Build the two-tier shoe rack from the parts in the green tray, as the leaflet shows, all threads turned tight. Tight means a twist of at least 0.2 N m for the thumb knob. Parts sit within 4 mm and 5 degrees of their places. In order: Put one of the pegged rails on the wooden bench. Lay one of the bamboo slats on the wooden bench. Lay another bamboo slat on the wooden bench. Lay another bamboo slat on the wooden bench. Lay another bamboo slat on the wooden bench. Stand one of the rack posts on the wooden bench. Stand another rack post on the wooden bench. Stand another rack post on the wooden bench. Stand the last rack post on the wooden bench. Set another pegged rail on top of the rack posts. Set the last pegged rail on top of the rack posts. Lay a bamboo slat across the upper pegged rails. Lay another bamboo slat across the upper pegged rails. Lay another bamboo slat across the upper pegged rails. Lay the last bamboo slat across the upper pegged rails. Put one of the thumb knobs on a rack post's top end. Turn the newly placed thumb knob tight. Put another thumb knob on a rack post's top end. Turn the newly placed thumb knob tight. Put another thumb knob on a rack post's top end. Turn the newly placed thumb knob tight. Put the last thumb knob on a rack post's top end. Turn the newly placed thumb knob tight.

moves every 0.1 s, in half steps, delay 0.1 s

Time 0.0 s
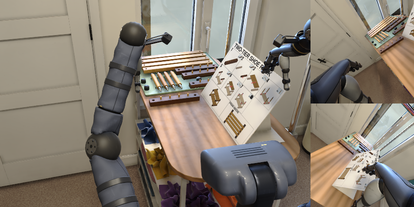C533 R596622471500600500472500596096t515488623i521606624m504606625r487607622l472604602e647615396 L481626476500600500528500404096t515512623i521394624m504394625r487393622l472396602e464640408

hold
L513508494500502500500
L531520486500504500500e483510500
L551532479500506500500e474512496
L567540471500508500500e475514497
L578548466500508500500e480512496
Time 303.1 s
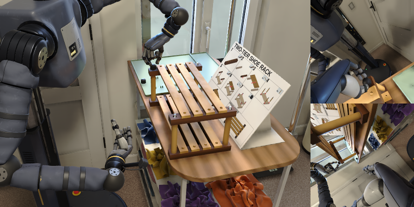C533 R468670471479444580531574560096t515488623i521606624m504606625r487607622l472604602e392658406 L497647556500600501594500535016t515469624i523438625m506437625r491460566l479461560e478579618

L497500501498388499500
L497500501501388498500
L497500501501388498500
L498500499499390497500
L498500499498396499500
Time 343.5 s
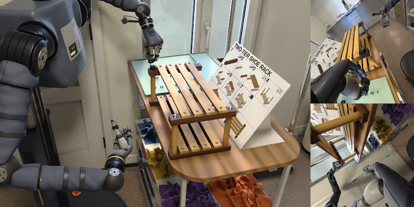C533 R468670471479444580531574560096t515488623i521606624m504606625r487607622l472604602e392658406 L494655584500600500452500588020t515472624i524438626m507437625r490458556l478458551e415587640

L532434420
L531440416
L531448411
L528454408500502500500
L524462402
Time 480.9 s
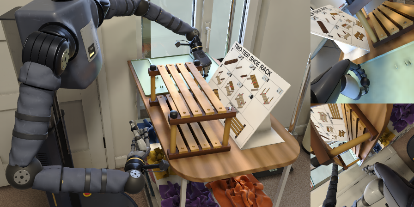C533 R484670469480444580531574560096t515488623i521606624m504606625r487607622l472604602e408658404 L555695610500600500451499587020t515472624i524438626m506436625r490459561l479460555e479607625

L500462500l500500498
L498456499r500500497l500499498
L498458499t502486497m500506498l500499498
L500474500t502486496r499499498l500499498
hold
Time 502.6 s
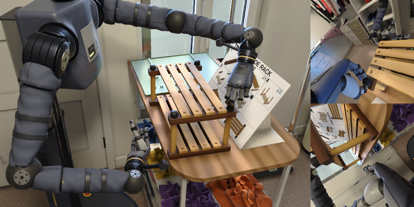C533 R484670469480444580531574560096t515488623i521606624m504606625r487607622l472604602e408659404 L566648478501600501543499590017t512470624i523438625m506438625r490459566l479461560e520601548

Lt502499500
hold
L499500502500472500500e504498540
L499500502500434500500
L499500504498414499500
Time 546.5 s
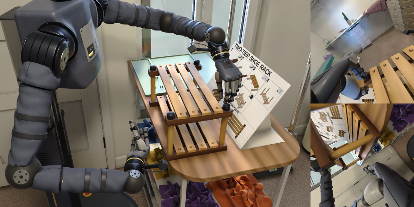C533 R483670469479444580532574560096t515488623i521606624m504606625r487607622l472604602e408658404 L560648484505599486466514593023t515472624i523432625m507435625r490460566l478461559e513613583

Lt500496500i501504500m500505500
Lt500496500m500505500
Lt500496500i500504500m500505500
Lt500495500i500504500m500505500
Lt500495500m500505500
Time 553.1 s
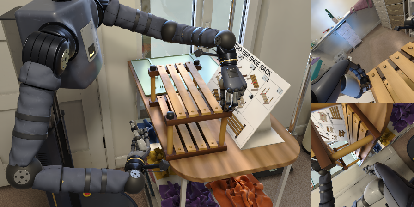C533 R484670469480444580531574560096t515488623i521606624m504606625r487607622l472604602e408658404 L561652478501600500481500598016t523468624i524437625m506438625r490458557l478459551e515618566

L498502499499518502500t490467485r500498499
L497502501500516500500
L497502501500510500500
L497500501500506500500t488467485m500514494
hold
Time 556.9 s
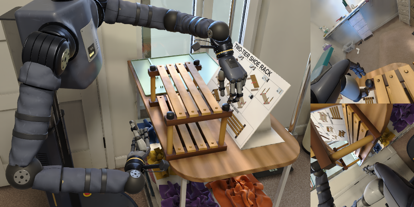C533 R484670469480444580531574560096t515488623i521606624m504606625r487607622l472604602e408658404 L561643478500600500455500589032t515477624i524430625m506429625r490460566l479461560e517607571

L500500500e509434510
Le507434503
Re500496500 Le504438501
Re501492503 Le501444498
hold
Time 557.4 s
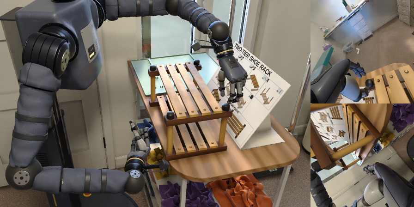C533 R484670469480444580531574560096t515488623i521606624m504606625r487607622l472604602e408659404 L561643478500600500455500589032t515477624i524430625m506429625r490460566l479461560e519590573

hold
hold
L490482498500502500500i500499500
L472464493500506500500e498476506
L447462488501512498500e497472507
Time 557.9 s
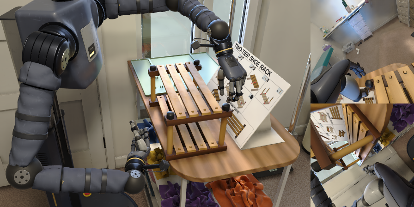C533 R484670469480444580531574560096t515488623i521606624m504606625r487607622l472604602e408658404 L559641477500600500456500590032t515477624i524430625m506429625r490460566l479461560e519586573

L423472483500516500500e497478507
L412482478500520500500e498486506
L408490477500522500500e499488497
L404502475499524502500
L404508477501528503500
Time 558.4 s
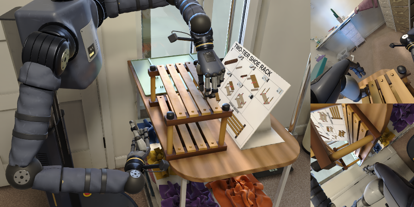C533 R484670469479444580531574560096t515488623i521606624m504606625r487607622l472604602e408658404 L538635472501600500472500596033t515477624i524429625m506429625r490460566l479461560e519580574

L407514479502526501500
L414522479500524500500
L427530482499520502500e505510483
L445534487499514502500
L467536491499510502500
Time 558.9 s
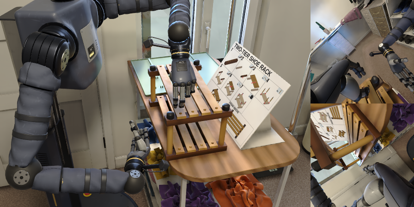C533 R484670469480444580531574560096t515488623i521606624m504606625r487607622l472604602e408658404 L515641467501600500493500600033t515477624i524429625m506429625r490460566l479461560e520582570

L483536495
L494522500500502500500
hold
hold
L497510501
L496518500
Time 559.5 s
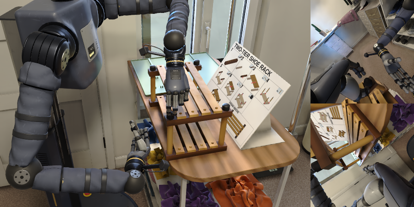C533 R484670469480444580531574560096t515488623i521606624m504606625r487607622l472604602e408658404 L512647466500600500497500600033t515477624i524429625m506429625r490460566l479461560e520586569

L496520500
L498516499
L500512500
L500510500
hold
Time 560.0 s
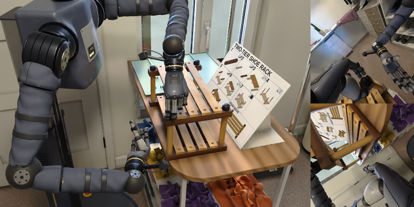C533 R484670469480444580531574560096t515488623i521606624m504606625r487607622l472604602e408658404 L511651466500600500497500600033t515477624i524429625m506429625r490460566l479461560e520589568

hold
Lt500496500i500503500m500504500
Li500504500m500505500
Lt500496500i500504500m500505500
Lt500496500i500504500m500505500
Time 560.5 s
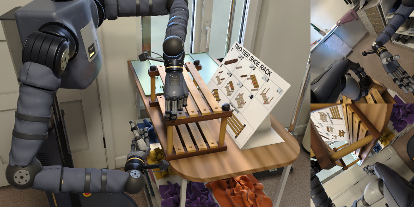C533 R484670469480444580531574560096t515488623i521606624m504606625r487607622l472604602e408658404 L511652466500600500497500600027t515474624i524432625m506432625r490460566l479461560e520589568

Li500504500m501500500
Lt500499500i500504500
Li500499500m500501499
Lt500492498i499503499m499506498r500499499l500500499
Lt501485496i499506498m499509497r500500497l500500497
Lt501485496i499508498m500509497l501500497
Lt501485496m500509497r500500497
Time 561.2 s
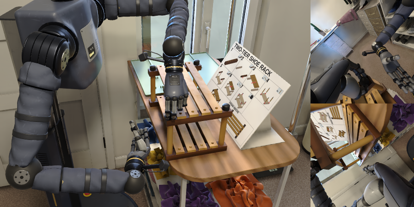C533 R484670469480444580531574560096t515488623i521606624m504606625r487607622l472604602e408658404 L511652466500600500497500600020t515470624i524436625m506435625r490460564l479461558e520589568

L502500501r500500497l501499497
L504502501t502484495i499507498r500500497
L508502501m500509497r500500497l500500498
L512502503t501483495i499508498r500500497l500500498
L516502504t501481494i498509497m499511496l500500498
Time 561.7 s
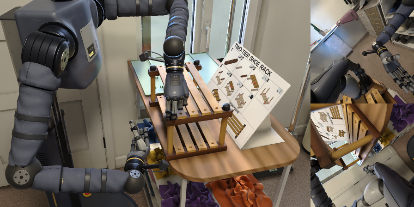C533 R483670469479444580532574560096t515488623i521606624m504606625r487607622l472604602e408658404 L512652466500600500497500600019t516470624i524436625m507435625r490460560l479460554e520589568

L520502504t501479493i498510497r500499498l500499498
L518502503
L518500503r500499499l500499499
L517500505r499499499l500499499
L516502504
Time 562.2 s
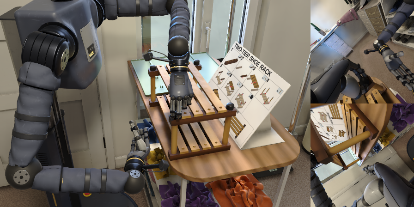C533 R483670469480444580532574560096t515488623i521606624m504606625r487607622l472604602e408658404 L516652466500600500497500600019t515470624i524436625m506435625r490459557l478459552e520590569

L512502503
L510500502r500498499
hold
hold
hold
L506502500
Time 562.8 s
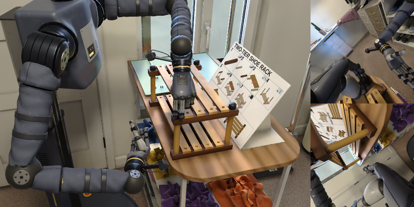C533 R483670469479444580532574560096t515488623i521606624m504606625r487607622l472604602e408658404 L517652467500600500497500600018t515469624i524436625m506435625r490457556l478458551e520590569

L510502502
L510500502
L510500502
hold
hold
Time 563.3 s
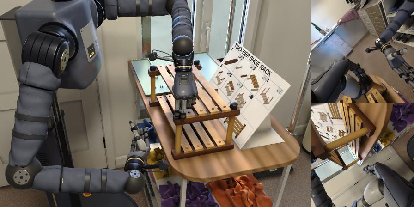C533 R483670469480444580531574560096t515488623i521606624m504606625r487607622l472604602e408658404 L519652467500600500497500600018t516469624i524436625m506436625r490457556l478458551e520590570

hold
Lt500485495i499508498m500508497
L502498501t500495499i500503499m500503499
Lt500501500i500499500m500499500e501488498
Lt500502500i500498500m500498500
Lt500503500i499497500m500497500
Lt500504500i500496500m500496500
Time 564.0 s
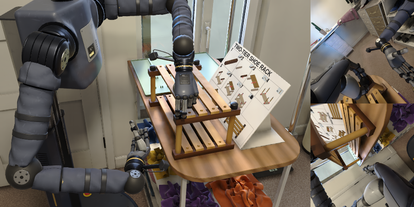C533 R484670469480444580531574560096t515488623i521606624m504606625r487607622l472604602e408658404 L519652467500600500497500600023t516472624i524434625m506433626r490457556l478458551e520588569

Lt500504500i500496500r500502504l500500503
Lt499503500r500501503l500501503
Lt499502500r500502507l501502506
Ll500501503
Lr500500504l500500503
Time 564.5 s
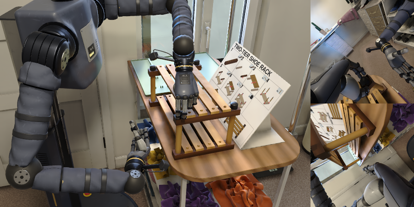C533 R484670469480444580531574560096t515488623i521606624m504606625r487607622l472604602e408658404 L519652467500600500497500600032t515476624i524429625m506430626r490459562l479460556e520588569

Lr500500502l500500502
Lm501500499r500500502
hold
Lt500496500i500504500m500505500r500500501l501501502
Li500505500
Lt500496500m500505500
Lt500496500i500505500m500505500
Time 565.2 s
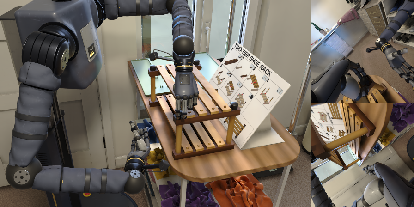C533 R484670469480444580531574560096t515488623i521606624m504606625r487607622l472604602e408658404 L519652467500600500497500600026t515474624i524432625m506433626r490460566l479461560e520588569

Lt500496500i500505500m500501500
Lt500501500i500501500m500501500
Lt501492498i499503499m500505498r500500499l500500499
Lt501483495i498507497m500509496r500500497l500500497
Lt502477492i498511496m499511495l501500497
L497500501t502479493r500500497
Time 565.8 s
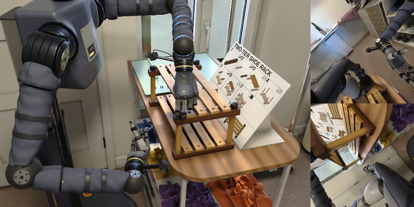C533 R484670469480444580531574560096t515488623i521606624m504606625r487607622l472604602e408658404 L519652467500600500497500600020t515471624i524436625m506436625r490460565l479461559e520588569

L496502500t502479493i499511497m500512496r500500497l501499497
hold
Lr500500497l500500498
Lm499511495r500500497l500500498
hold
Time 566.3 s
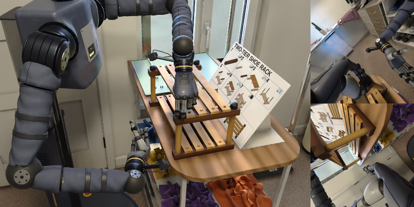C533 R484670469480444580531574560096t515488623i521606624m504606625r487607622l472604602e408658404 L519652467500600500497500600018t515470624i524436625m507437626r490460560l479460555e520589569

hold
L498500499t501489497i499505499m500505498
L498498499t500501500i500499500m501500500r500500501l500500501
Lt500502500i500498500m501498500
Lt500502500i500497500m500497500
Lt500503500i500496500m500496500
Lt500505500i500496500m500494500r500500502l500500501
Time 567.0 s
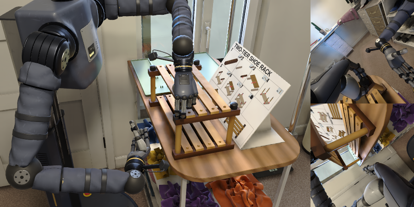C533 R484670469480444580531574560096t515488623i521606624m504606625r487607622l472604602e408658404 L519652467500600500497500600024t515473624i524434625m506433626r490460559l479460554e520589569

Lt500504500i500497500m500496500l501501502
Lr500500502l501501503
Lr500500502
L500498500r500500502l500500502
L499488502r500500502l500500502
L499478502r500500502
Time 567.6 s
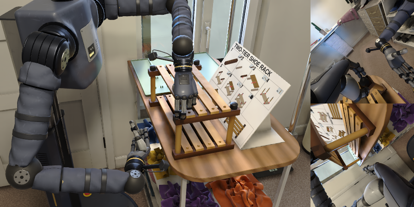C533 R484670469480444580531574560096t515488623i521606624m504606625r487607622l472604602e408658404 L519652467500600500497500600033t515477624i524430625m506429626r491460563l479461557e520588569

L500470500r500500502
L496462500t500504500i500495500m500496499l500500501
L478442506t500505500r499500501
L456428515m500496500
L443432520t501507500i499493500m500493500
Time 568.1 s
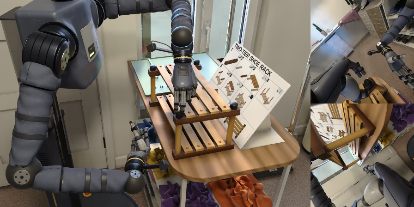C533 R484670469480444580531574560096t515488623i521606624m504606625r487607622l472604602e408658404 L517642468500600500497500600039t514480624i524426625m506426625r490460565l479461559e520584571

L440448521t501504500i499496500m500496500
L448462516t500508500i500492500m500492500e493464512
L461472512
L478484506
Lm500499500
